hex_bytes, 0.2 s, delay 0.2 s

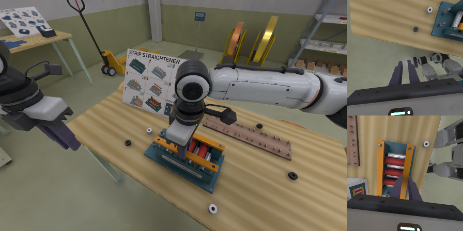R 34 390 217, 0 100 0, -49 0 -87, 20. L -302 339 211, 0 100 0, 99 0 -16, 18. Base. Camera 517, 0 72 70, 100 0 0

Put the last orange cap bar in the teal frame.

7FD801841800800800FF8800800800800800800DBF800800800
